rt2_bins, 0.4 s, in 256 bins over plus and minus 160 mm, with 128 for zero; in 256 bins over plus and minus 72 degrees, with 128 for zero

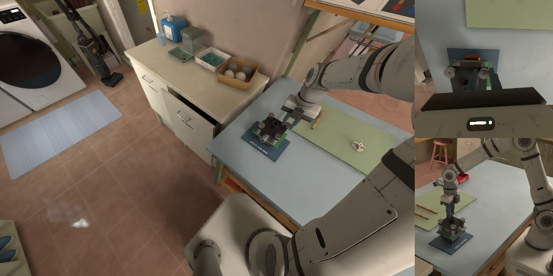R 481 215 128, 0 0 -100, 13 -99 0, 24. Base. Camera -26 198 626, 38 37 -85, 69 -72 0

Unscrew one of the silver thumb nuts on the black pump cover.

0 128 128 128 128 128 215 214 128 128 128
